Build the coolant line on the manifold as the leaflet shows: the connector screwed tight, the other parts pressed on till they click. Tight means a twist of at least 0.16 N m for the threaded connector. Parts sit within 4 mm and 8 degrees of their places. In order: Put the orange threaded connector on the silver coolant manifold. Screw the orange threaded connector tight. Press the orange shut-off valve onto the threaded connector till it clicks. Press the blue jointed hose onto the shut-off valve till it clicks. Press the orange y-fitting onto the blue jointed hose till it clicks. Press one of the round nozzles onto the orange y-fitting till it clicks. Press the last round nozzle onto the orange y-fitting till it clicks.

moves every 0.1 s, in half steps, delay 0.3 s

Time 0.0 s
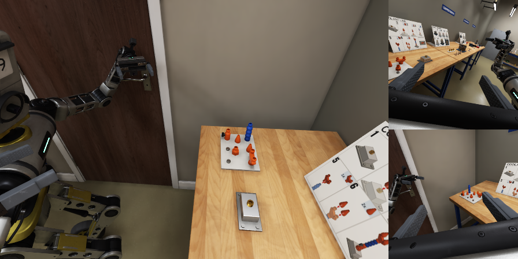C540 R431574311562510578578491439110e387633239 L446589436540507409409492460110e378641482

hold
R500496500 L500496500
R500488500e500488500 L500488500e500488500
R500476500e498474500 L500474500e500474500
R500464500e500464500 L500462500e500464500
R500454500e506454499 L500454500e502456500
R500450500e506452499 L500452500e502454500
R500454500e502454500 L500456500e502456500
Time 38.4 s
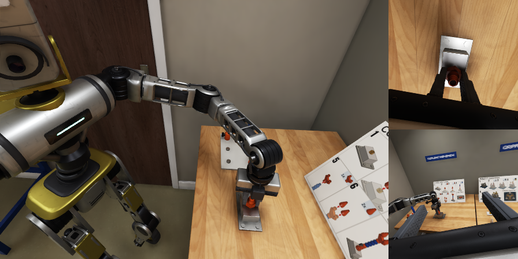C540 R424534265599510511512491401110e342593244 L545648332500600500596500473026e513594397

L500500500500608500500
L500500500500608500500
L500500502500608500500
L498500502500608500500
L498500502500608500500
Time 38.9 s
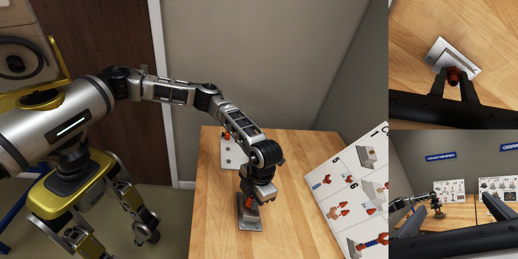C540 R424534265599510511512491401110e342593244 L545649332500600500525500403026e513592397

L498500502500608500500
L500500502500608500500
L500500502500608500500
L500500502500608500500
L500500502500608500500
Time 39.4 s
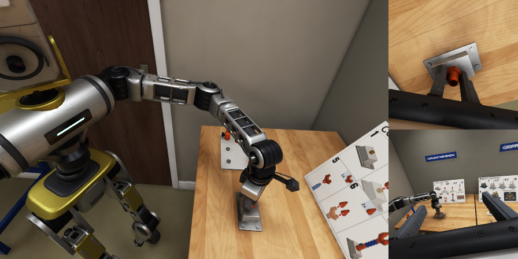C540 R424534265599510511512491401110e342593244 L545649332500600500430500429026e513591397

L500500502500608500500
L500500502500610500500
L500500502500610500500
L500500502500608500500
L500500502500608500500
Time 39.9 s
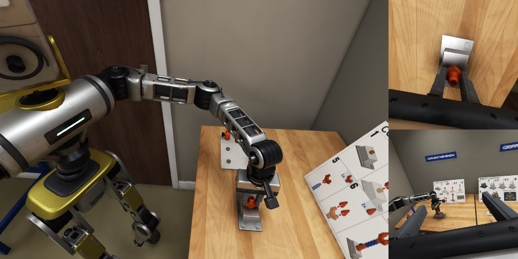C540 R424534265599510511512491401110e342593244 L545649332500600500401500514026e513590397

L500500502500608500500
L500500502500608500500
L500500502500608500500
L500500502500604500500
L500500502500590500500
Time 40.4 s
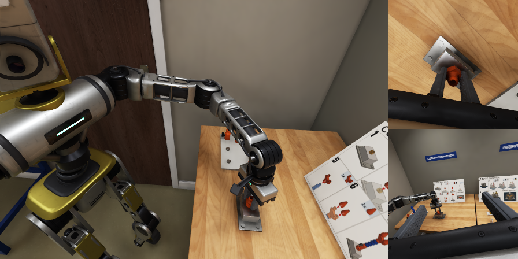C540 R424534265599510511512491401110e342593244 L545649332500600500472500596026e513589397

L502500502500570500500
L500500502500538500500
L500500502500512500500
hold
hold
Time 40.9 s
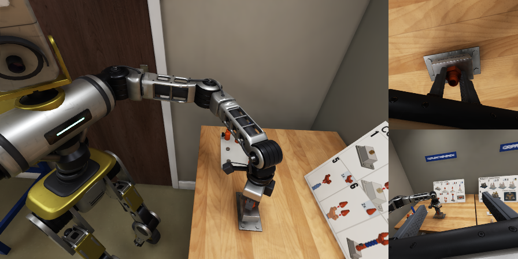C540 R424534265599510511512491401110e342593244 L545649332500600500548500588026e514588397

L500500500500500500516
hold
L500500500
hold
L500500500500474500500
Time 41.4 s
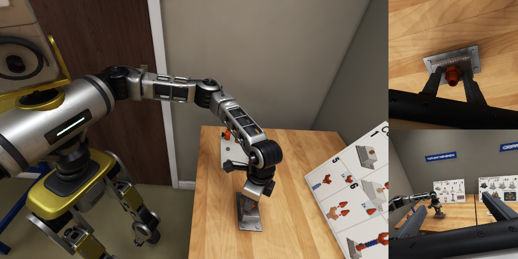C540 R424534265599510511512491401110e342593244 L545649332500600500553500585042e514588397

L500500500500430500500
L500500500500402500500
L500500500500392500500
L500500500500392500500
L500500500500392500500
L500500500500392500500
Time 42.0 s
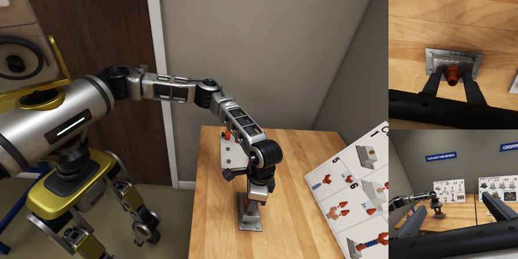C540 R424534265599510511512491401110e342593244 L545649332500600500511500599042e514588397

L500500498500392500500
L500500498500392500500
L500500500500392500500
L500500500500392500500
L500500500500392500500
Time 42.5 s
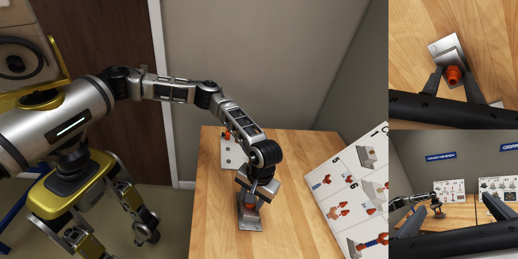C540 R424534265599510511512491401110e342593244 L545649332500600500420500560042e513590397

L500500500500392500500
L500500500500392500500e500500500
L500500500500392500500
L500500500500392500500
L500500500502390500500
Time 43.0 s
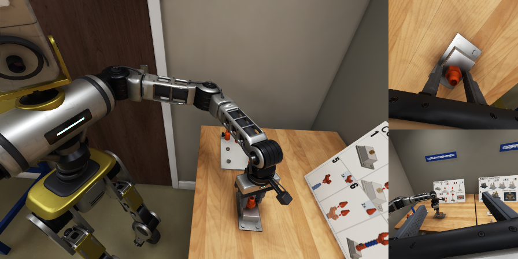C540 R424534265599510511512491401110e342593244 L545649332500600500408500461042e513591397

L500500500500390500500
L500500500500392500500
L500500500500392500500
L500500500500392500500
L500500500500392500500
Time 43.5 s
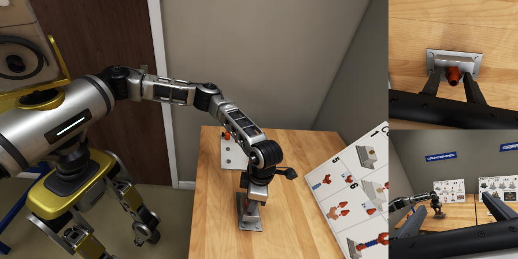C540 R424534265599510511512491401110e342593245 L545649332500600500487500401042e513592397

L500500500500392500500
L500500500500392500500
L500500500500402500500
L500502500500420500500
L498500500500446500500
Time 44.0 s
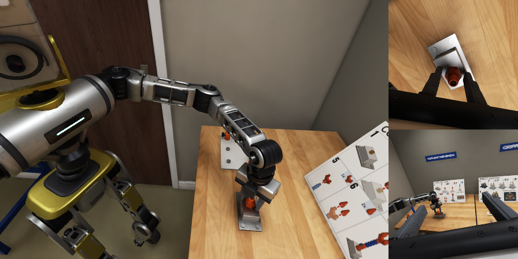C540 R424534265599510511512491401110e342593245 L545649332500600500579500439042e513593397

L500500500500476500500
hold
L500500500
L500500500500500500460
L500500500500500500460
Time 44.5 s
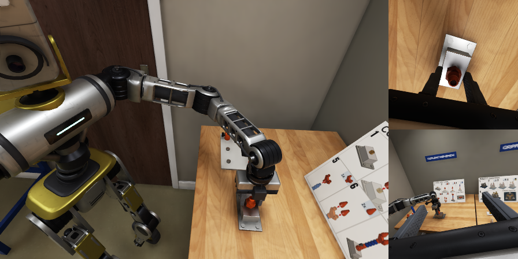C540 R424534265599510511512491401110e342593245 L545649332500600500600500497042e512595397

L500500500500500500473
hold
L500500500500508500500
L500500500500546500500
L500500500500586500500
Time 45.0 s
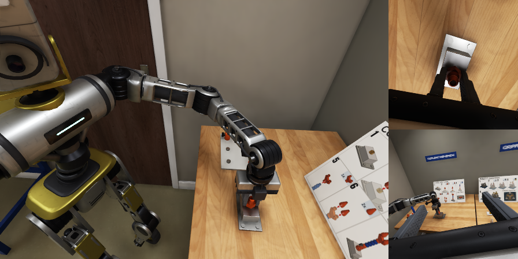C540 R424534265599510511512491401110e342593245 L545649332500600500600500497026e512595397

L500500500500604500500
L500500500500606500500
L500500500502606500500
L500500500502606500500
L498500500500606500500
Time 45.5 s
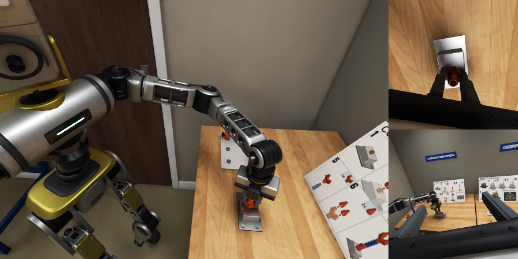C540 R424534265599510511512491401110e342593245 L545649332500600500584500445026e513594397

L498500500500606500500
L498500502502608500500
L498500502500608500500
L498500502500606500500
L498500502500606500500
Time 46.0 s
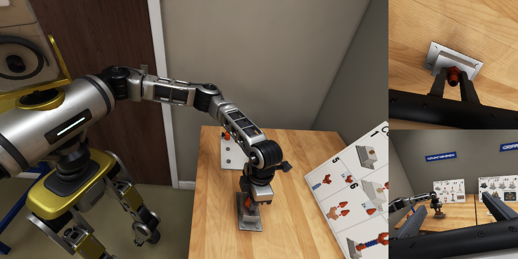C540 R424534265599510511512491401110e342593245 L545649332500600500498500400026e513592397

L498500502500606500500
L500500502500606500500
L500500502500606500500
L500500502500606500500
L500500502500606500500
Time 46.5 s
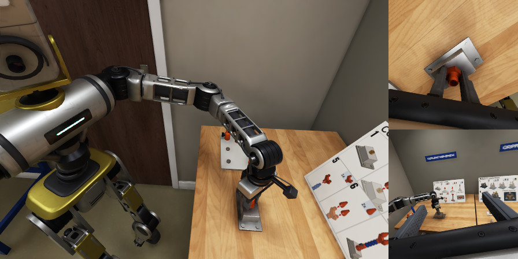C540 R424534265599510511512491401110e342593245 L545649332500600500413500450026e513591397

L500500502500608500500
L500500502500608500500
L500500502500604500500
L500500502500588500500
L500500502500568500500
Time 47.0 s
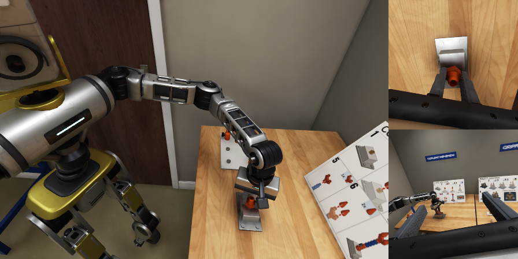C540 R424534265599510511512491401110e342593245 L545649332500600500412500548026e513590397

L502500502500538500500
L502500502500514500500
hold
hold
L500500502500504500518
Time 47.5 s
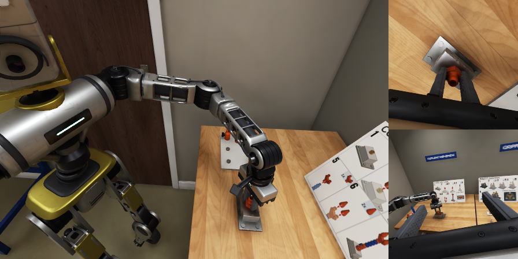C540 R424534265599510511512491401110e342593245 L545649332500600500463500593026e513589397

hold
hold
hold
hold
hold
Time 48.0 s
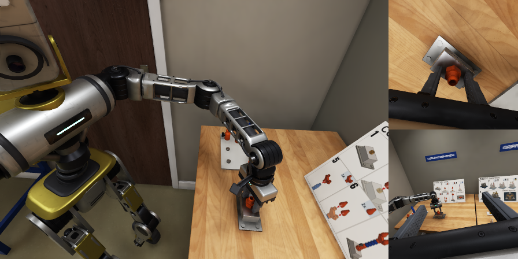C540 R424534265599510511512491401110e342593245 L545649332500600500465500594044e513589397

L500498500500462500500
L500496500500424500500
L500496500500412500500
L500498500500410500500
L500498500500410500500
L500498500500412500500
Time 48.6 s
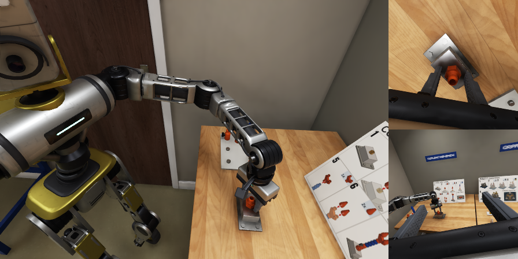C540 R424534265599510511512491401110e342593245 L545649332500600500447500585044e513589397

L500498500500412500500
L500498500500410500500
L500498500500410500500e502496498
L500496500500416500500
L502484500500444498500
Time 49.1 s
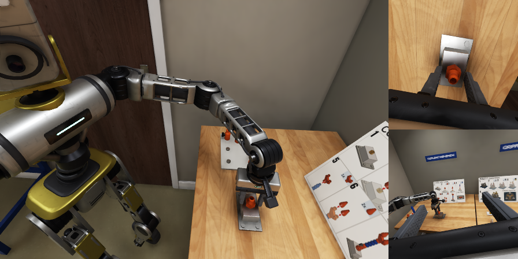C540 R424534265599510511512491401110e342593245 L545648332500600500400500508044e513590397

L500472504498474496500
L498464520497484494500
L495464543495482492500
L491470569493478491500
L488480592493472489500
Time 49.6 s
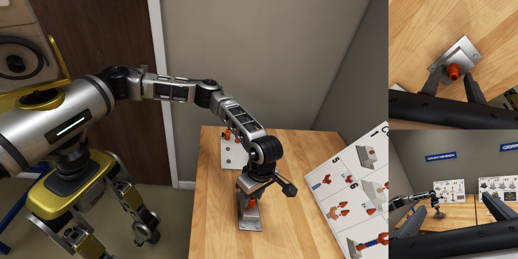C540 R424534265599510511512491401110e342593244 L545646332501600499413500450044e514588398

L487488602493470489500
L487492604493470489496
L485496604493470489500
L485498604493470489500
L487498604491470489500
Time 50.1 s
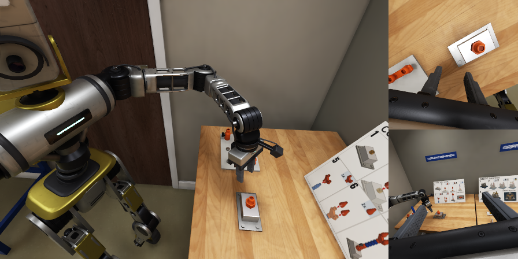C540 R424534265599510511512491401110e342593244 L543637353512599494429505430044e510586423

L487500604491468489500
L487502606493468489500
L487504606493470489500
L485506604493470489500
L485508602493470489500
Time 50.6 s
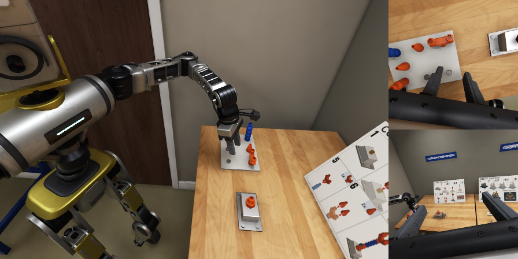C540 R424534265599510511512491401110e342593244 L539637379524597491450505413040e493583451

L490510592495474490500
L490514575495478492500e437486527
L494514553495484494500
L495510531498490496500
L498508514500496498500
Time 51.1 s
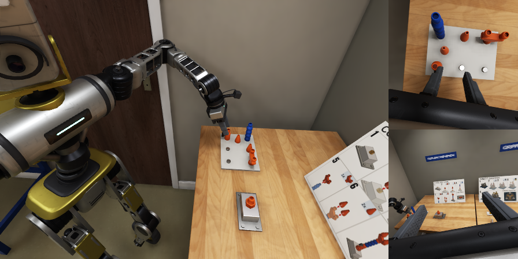C540 R424534265599510511512491401110e342593244 L536638410538592494480502402040e469576468

L500502504
hold
hold
L504508500
L510520499
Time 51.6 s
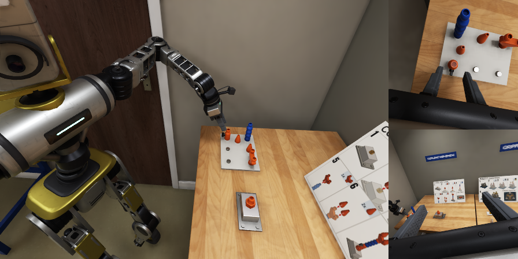C540 R424534265599510511512491401110e342593245 L534641418542591495489500401040e462574471

L516534498
L520542500
L518544498
L516538498
L514528499
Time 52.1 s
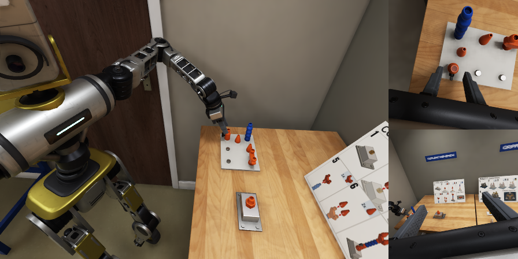C540 R424534265599510511512491401110e342593245 L537646418542591495489500401040e465575470

L508518499
L504510502
L502504500
hold
hold
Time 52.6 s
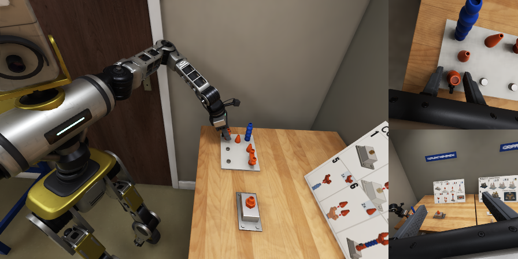C540 R424534265599510511512491401110e342593245 L541654418542591495489500401040e470577468

L500500500500500500460
hold
hold
hold
hold
hold
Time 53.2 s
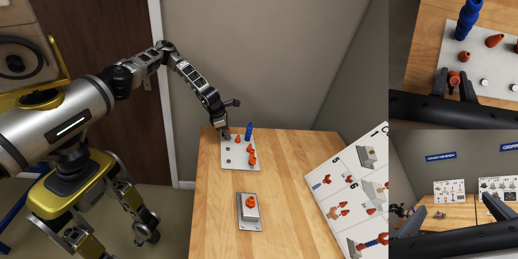C540 R424534265599510511512491401110e342593245 L541655418542591495489500401023e471577467

L500486500
L500472496
L499464476
L499460452
L500464428
L500468409
L500472401
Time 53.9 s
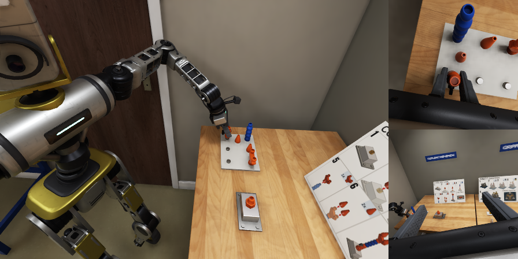C540 R424534265599510511512491401110e342593245 L541650416542591495489500401023e470577468

L497476400
L499480400500502500500
L499480400
L499482400e569512426
L499484400e564508421
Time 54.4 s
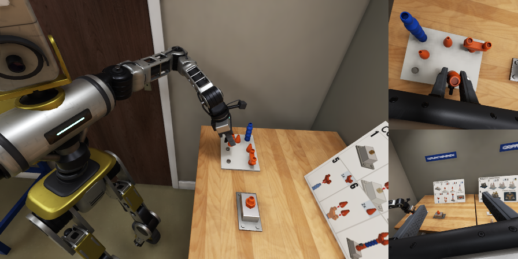C540 R424534265599510511512491401110e342593245 L540641391542591495489500401023e486582458

L499486398e559506413
L499488398
L499488400
L500488401498502500500
L501492413
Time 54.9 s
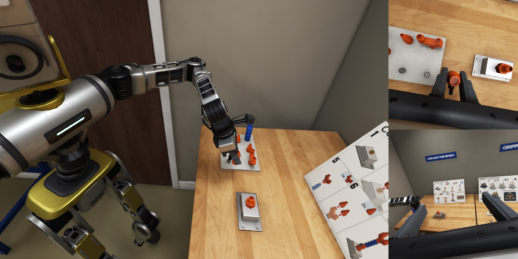C540 R424534265599510511512491401110e342593244 L540636363542591495488500401023e504585437

L501496430
L501498450
L501500468
L500502486
hold
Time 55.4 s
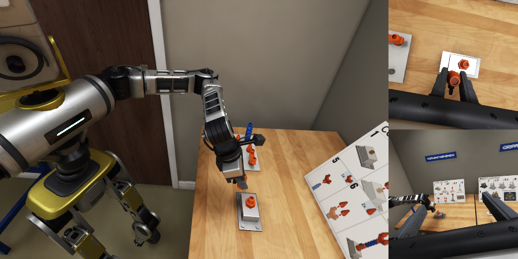C540 R424534265599510511512491401110e342593244 L540634338541591495487500401023e513587413

hold
hold
L508500497
L518500496
L527502493
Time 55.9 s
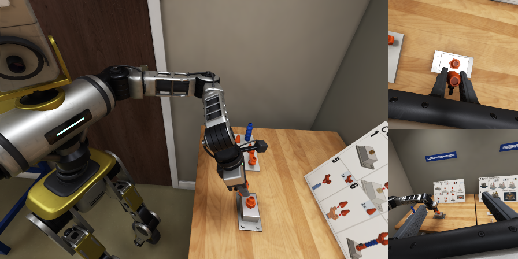C540 R424534265599510511512491401110e342593244 L540634334541591494487500401023e513587409

L531506491
L525512491
L514516497
L506514499
L502512500
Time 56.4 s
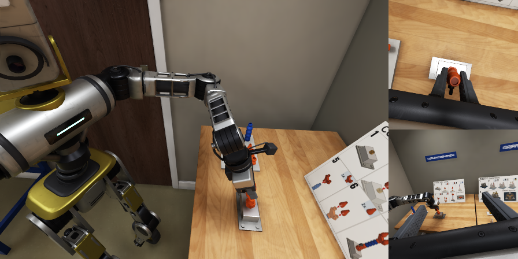C540 R424534265599510511512491401110e342593244 L546635332541591494487500401023e513587407

L500512498
L500514498
L502516500
L502520500
L502524500
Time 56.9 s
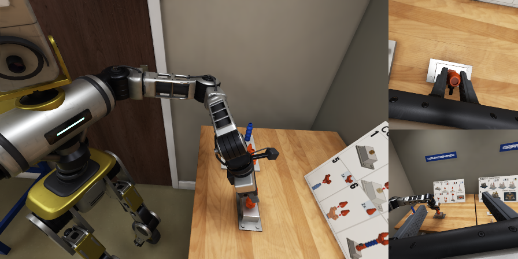C540 R424534265599510511512491401110e342593244 L547639332541591494487500401023e513589406

L504526500
L504526500
hold
hold
L502508502
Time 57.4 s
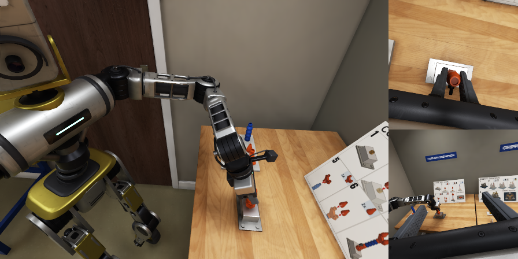C540 R424534265599510511512491401110e342593244 L547641332542591494487500401023e513590406

L502498502
L502496500
hold
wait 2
L502496500500500498517
hold
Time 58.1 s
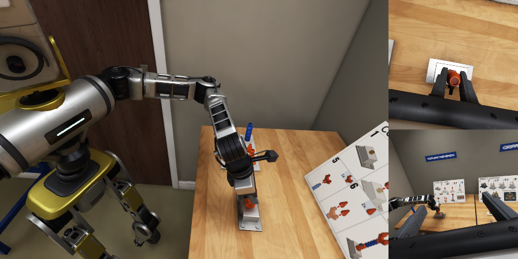C540 R424534265599510511512491401110e342593244 L547641332541591494487500401023e513590406

hold
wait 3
L488494501
L476486505
L463476510
L454470519e500478520
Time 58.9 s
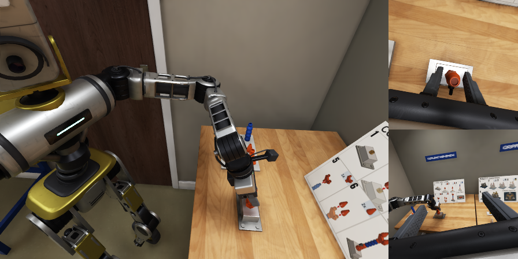C540 R424534265599510511512491401110e342593244 L547640332542591494487500401040e513590406

L462470542e495480545
L477472567500502500500
L493478587500504500500
L506484596502504500500
L515488599502504500500
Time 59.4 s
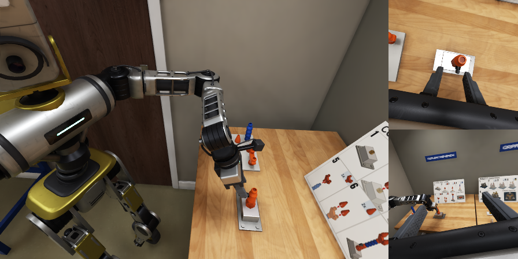C540 R424534264599510511512491401110e342593245 L538633337542590494487500401040e513586413

L519492599
L521494598500502500500
L523494598500504500500
L525496598500504500500
L527498598500504500500
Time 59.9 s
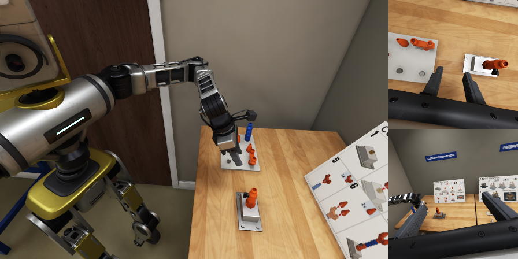C540 R424534265599510511512491401110e342593245 L539629360542590493484500401040e503584438

L529500598
L529502598500502498500
L528504596500504498500
L528506592
L525508580500502500500
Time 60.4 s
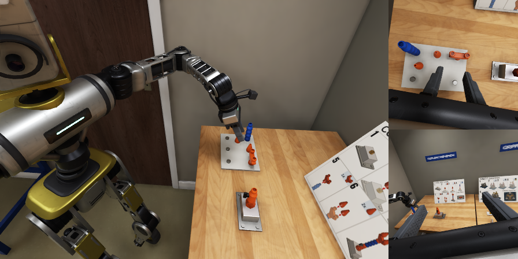C540 R424534265599510511512491401110e342593245 L547628390542590491480500402040e487580457

L519512566
L511512547502502498500e481500512
L505510528e487504509
L503504512
L502500504
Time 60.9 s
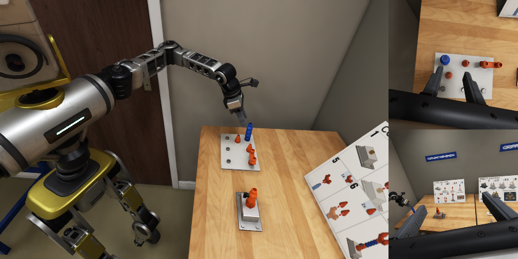C540 R424534265599510511512491401110e342593245 L553630412543590490478500403040e475577465

hold
hold
L506514499
L512528497
L520542496
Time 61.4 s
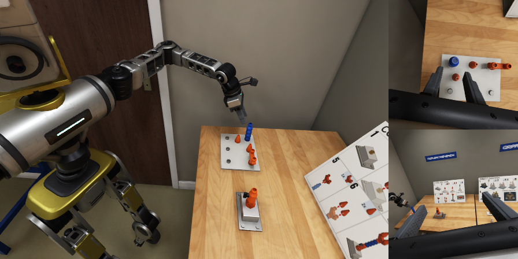C540 R424534265599510511512491401110e342593244 L555631417543590490477500403040e473578466

L525552493498500500500
L526556495
L526550495
L520538496
L512524497
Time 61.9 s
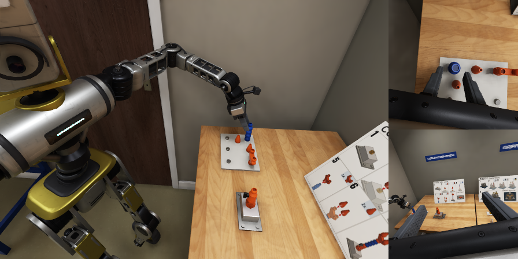C540 R424534265599510511512491401110e342593244 L560642416543590490477500403040e477579464

L506512497
hold
hold
L500500500500500500460
hold
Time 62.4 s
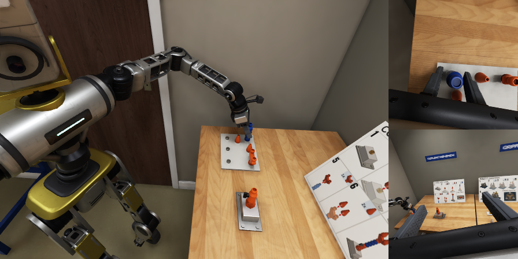C540 R424534265599510511512491401110e342593244 L563650415543590489477500403040e482582461

hold
hold
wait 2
L500486500
L500472496
L493458477
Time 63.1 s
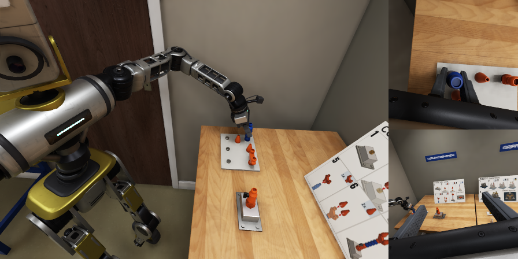C540 R424534265599510511512491401110e342593244 L563650415543590489477500403024e482582461

L485452451
L480452430500502500500
L477456414
L474460406e539498472
L474464404e544496463
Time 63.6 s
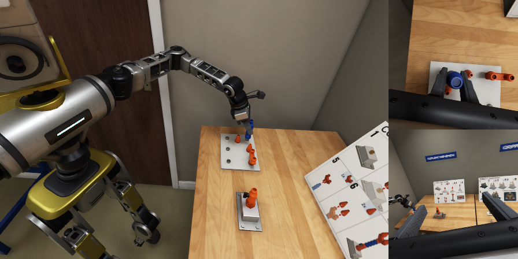C540 R424534265599510511512491401110e342593244 L562641410543590489477500403024e482581461

L474466404500502500500
L472468404
L473468402500502500500
L473472402
L473472402500502500500
